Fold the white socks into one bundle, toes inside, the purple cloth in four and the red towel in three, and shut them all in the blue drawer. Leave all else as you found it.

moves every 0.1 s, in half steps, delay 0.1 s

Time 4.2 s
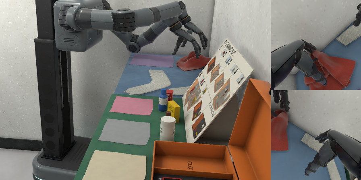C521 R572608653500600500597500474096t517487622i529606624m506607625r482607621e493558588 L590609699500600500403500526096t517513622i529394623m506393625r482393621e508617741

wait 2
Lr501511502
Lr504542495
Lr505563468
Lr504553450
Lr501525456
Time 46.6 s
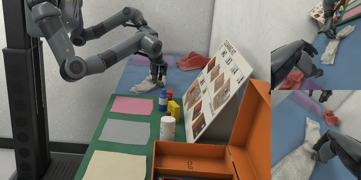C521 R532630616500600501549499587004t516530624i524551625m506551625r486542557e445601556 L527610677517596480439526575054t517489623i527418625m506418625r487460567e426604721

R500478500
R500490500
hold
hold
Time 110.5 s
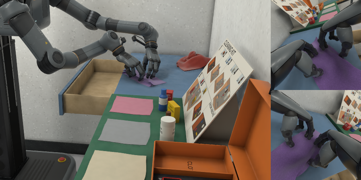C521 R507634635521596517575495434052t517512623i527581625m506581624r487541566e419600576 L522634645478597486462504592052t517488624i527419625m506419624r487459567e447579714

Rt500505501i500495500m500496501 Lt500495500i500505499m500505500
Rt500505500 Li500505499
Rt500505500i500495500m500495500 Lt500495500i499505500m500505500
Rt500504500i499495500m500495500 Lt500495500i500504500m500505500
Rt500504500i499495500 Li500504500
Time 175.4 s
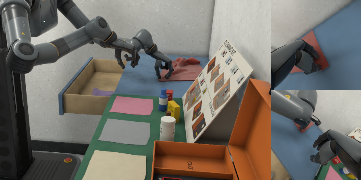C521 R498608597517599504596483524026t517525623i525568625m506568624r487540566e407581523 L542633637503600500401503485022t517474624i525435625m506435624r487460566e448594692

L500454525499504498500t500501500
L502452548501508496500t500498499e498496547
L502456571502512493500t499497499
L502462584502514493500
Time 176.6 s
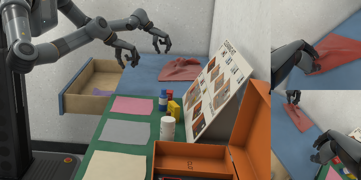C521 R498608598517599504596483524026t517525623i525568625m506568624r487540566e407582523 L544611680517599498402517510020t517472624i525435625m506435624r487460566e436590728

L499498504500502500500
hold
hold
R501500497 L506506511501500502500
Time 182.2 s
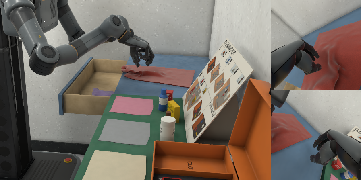C521 R516608606519598501598481505026t517525623i525568625m506568624r487540566e424587538 L518617662512599505407513465020t517471624i525435625m506435624r487460566e428603709

R534500543501512497500e543500544 L542478540500536494500
R534500543501512497500 L542478540500536494500
R532502544499512498500 L542478542500534494500
R531502540499512498500 L541480539500532494500
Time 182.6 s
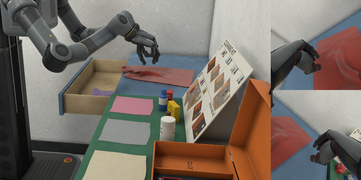C521 R524608615520598499598480496026t517525623i525568625m506568624r487540566e433587549 L528612670517599502402517492020t517471624i525435625m506435624r487460566e428599720

R530500536499510498500 L538482535500532494500
R522500526499506498500 L528486526499524496500
R512500517500504500500 L517490517499514496500
R505500507502502499500 L507494508
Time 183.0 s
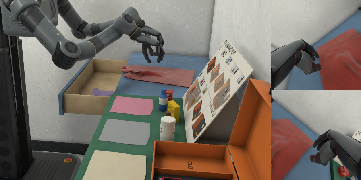C521 R529608622520598497597480490026t517525623i525568625m506568624r487540566e439587557 L534609676520598498403520510020t517471624i525435625m506435624r487460566e429594727

R501500502
L499500498500500500500
R500500500
B499500500
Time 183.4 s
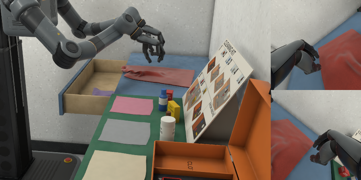C521 R529608622521598498597479490026t517525623i525568625m506568624r487540566e438587557 L535608676521598498403521511020t517471624i525435625m506435624r487460566e429594727

B490500500
B476500500
B464500501
B462500502
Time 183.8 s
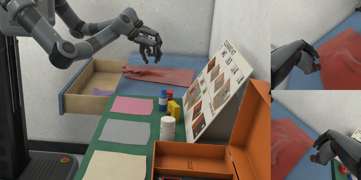C521 R521609623520598498597480490026t517525623i525568625m506568624r487540566e429587558 L526609677520598498403520511020t517471624i525435625m506435624r487460566e420594728

B470500502
B485500501
hold
hold
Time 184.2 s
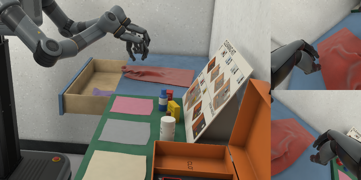C521 R511608624521598498597479490026t517525623i525568625m506568624r487540566e421587559 L517608679521598498403521510020t517471624i525435625m506435624r487460566e411594729

hold
hold
hold
hold
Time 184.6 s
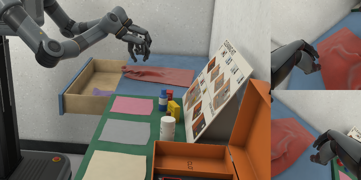C521 R511608624521598498597479490026t517525623i525568625m506568624r487540566e421587559 L517608679521598498403521510020t517471624i525435625m506435624r487460566e412594729

hold
hold
hold
R509504501501502502500t500497500i500503500m500503500 L510504499501502502500t500502500i500498500m500498500
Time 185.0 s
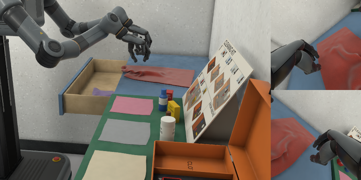C521 R512608624521598498597479490026t517525623i525568625m506568624r487540566e422587559 L517609679521598498403521510020t517471624i525435625m506435624r487460566e412594729

R524512502501504504500t500492500i501508500m500508500 L531512498501504504500t500508500i501492500m500492500
R546526505501506508500t500487500i501513500m500513500 L557526495501506508500t500513500i501487500m500487500
R563534505500510511500t500488500i501512500m500512500 L578534494500510513500t500516500i501485500m500484500
R570538507502512512500 L590538492502512512500i501489500
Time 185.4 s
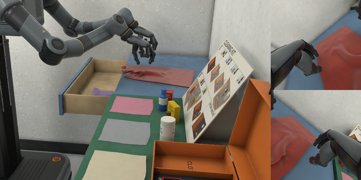C521 R521613625514599498598485485049t517514624i527580625m506580625r487540566e426584566 L529614678514599498402514515043t517483624i526423625m506423624r487460566e421591725

R575540508502512512500 L593538493502512512500
R575542508502512512500 L594540490502512512500
R570540507504510511500 L590540492502510512500
R559542505503510509500 L572542494503508508500
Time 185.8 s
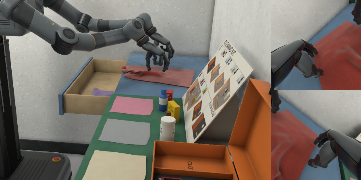C521 R537623627504600499597496477056t517511624i527583625m506583624r487540566e435576583 L549623676503600499403504524056t516489624i527417625m506417624r487460566e439581712

R541542503502508506500 L551542495501506504500
R520540503 L527542497501504502500
R507536502e501488527 L508536499
R502530499e500494513 L502530499
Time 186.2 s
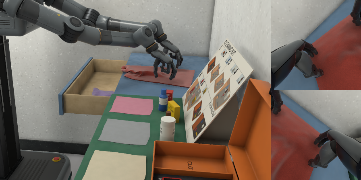C521 R542632628501600500596499473056t517511624i527583625m506583624r487540566e437569595 L556632675500600499404501527056t516490624i527417625m506417624r487460566e446575702

R501518497e501496508 L501520497
R500510500e499500504 L500510500
hold
hold
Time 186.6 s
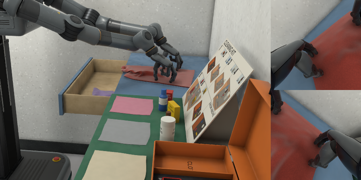C521 R542634627502600500596498473056t517510623i527583625m506583624r487540566e437569596 L556634675501600499404501527056t516490624i527417625m506417624r487460566e446575701

hold
Rt500504500i500497500m500498500 L500504500t500495500i500502500m500502501
Rt500506500i500495500m500495500 Lt500493500i500504500m500505501
Lm500505500
Rt500505500i500495500m500495500 Lt500495500i500505500m500505500
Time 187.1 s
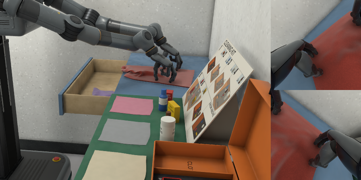C521 R542634627502600500596498473049t516513623i527580625m506579624r487540566e437569596 L556634675501600499404501527048t516485624i527420625m506420625r487460566e446575701

Rt500504500i500495500m500495500 Lt500496500i500505500m500506500
Rt500504500i500495500 Li500505500
Rt500504500i500495500m500495500 Lt501496500i499505500m500505500
Rt501504500i500495500m500496500 Lt501496500i499506500m500506500
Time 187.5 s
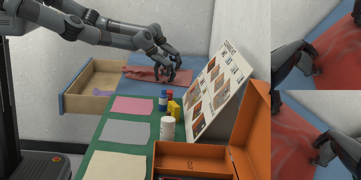C521 R542634627502600500596498473041t516516624i526574625m506574624r487540566e437569596 L556634675501600499404501527040t516482624i526425625m506426625r487460566e446575701

Rt501504500i500495500m500496500 Lt500496500i499506500
Rt501505500i500495500m500496500 Lt500495500i499506500m500505500
Ri499495500m500496500 Lt500495500i499506500m500506500
Rt500505500i499495500m500496500 Lt500495500i499507500
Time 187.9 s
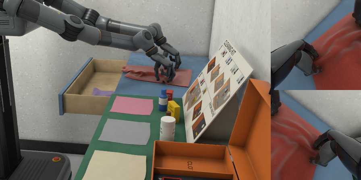C521 R542634627502600500596498473032t517520624i526569625m506569624r487540566e437569596 L556634675501600499404501527029t516478624i525432625m506432625r487460566e446575701

Rt500505500i499494500m500496501 Lt500495500i499507500m500505500
R499506498t500505500i499494500m500496501 Lt500494500i499507500m500506500
Rt500505500i499494500m500496500 Lt500494500i499507500
Rt500505500i499494500m500494500 Lt500494500i499507500m500505500
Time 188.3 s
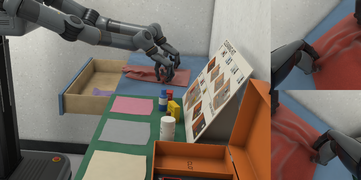C521 R542633627502600500596498473023t517524624i525563625m506564625r487540566e437569596 L556634675501600499404501527016t516472624i525440625m506439625r487460566e446575701

Rt500506500i499493500m500495500 Lt500494500i499508499m500505500
Rt500506500i499493499m500495500 Lt500494500i499508499m500505500
Rt500507500i499492499m500495500 Lt501493500i499508499m500505500
Rt500507500i499493500m500495500 Lt501493500i499507499m500505500
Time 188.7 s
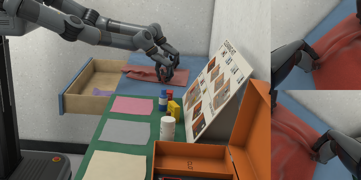C521 R542633627502600500596498473011t517529624i524555625m506558624r487540566e437569596 L556634675501600499404501527005t516468625i524447625m506445625r487460566e446575701

Rt500507500i499494500m500495500 Lt501493499m500506500
Rt500508499i499494499m500495500 Lt501496498i500503499m500506499
Rt500505499m500495500 Lt501487497i499506498m500504498
Rt500504499i500497499m500494500 Lt503474491i499512495m500509494r500500498
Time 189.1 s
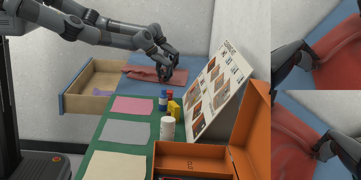C521 R542633627502600500596498473005t516531625i524552625m506553625r487540566e437569596 L556634675501600499404501527002t516468625i524449625m506449625r487460566e446575701

Rt500506498m500496499 Lt505462484i499518492m500513491r500500497
Rt502519495i499491497m500494497r500500499 Lt506460481i498520490m500516490
Rt503531489i499484494m500489493r500500497 Li498520491r500500497
Rt505540482i498479491m500485490 Lt505462482r500500497
